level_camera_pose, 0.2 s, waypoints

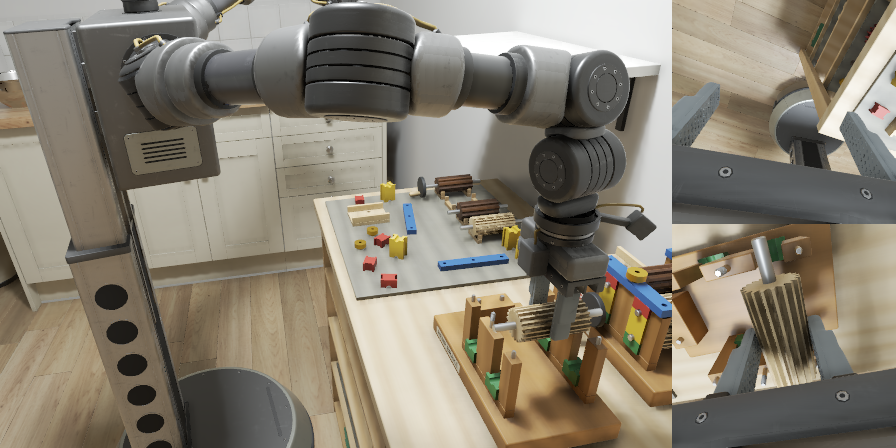R 253 415 517, 1 100 0, 17 0 -99, 43. L 27 355 1436, 0 100 0, 31 0 -95, 110. Base. Camera 575, -2 46 89, 100 5 0
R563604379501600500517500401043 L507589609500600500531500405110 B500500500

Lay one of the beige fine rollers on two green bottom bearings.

R563619379501600500517500402033
